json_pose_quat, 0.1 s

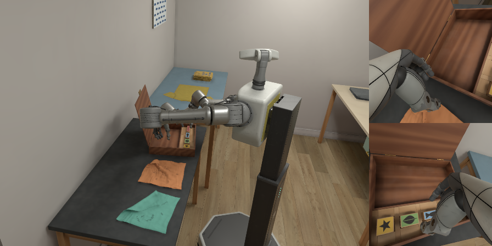R 536 -103 158, -22 16 -96, 96 -14 -24, 34, tips 13 16 134, 16 85 135, 7 47 80, -11 43 71. L 569 111 159, -26 -8 -96, -96 14 24, 54, tips 13 -16 134, 25 -86 135, 7 -85 135, -11 -86 131. Base. Camera -367 1445 1118, 45 -76 -46, -85 -53 4
{"right": {"position": [0.536, -0.103, 0.158], "rotation": [0.131, -0.754, -0.643, 0.032], "gripper": 0.034, "thumb": [0.013, 0.016, 0.134], "index": [0.016, 0.085, 0.135], "middle": [0.007, 0.047, 0.080], "ring": [-0.011, 0.043, 0.071]}, "left": {"position": [0.569, 0.111, 0.159], "rotation": [0.125, 0.654, -0.744, -0.054], "gripper": 0.054, "thumb": [0.013, -0.016, 0.134], "index": [0.025, -0.086, 0.135], "middle": [0.007, -0.085, 0.135], "ring": [-0.011, -0.086, 0.131]}, "base": [0.000, 0.000, 0.000]}

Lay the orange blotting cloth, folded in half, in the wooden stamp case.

{"right": {"thumb": [0.012, 0.016, 0.134], "index": [0.017, 0.085, 0.135], "middle": [0.007, 0.047, 0.081], "ring": [-0.011, 0.043, 0.072]}, "left": {"gripper": 0.053}, "base": [0.000, -0.001, 0.013]}
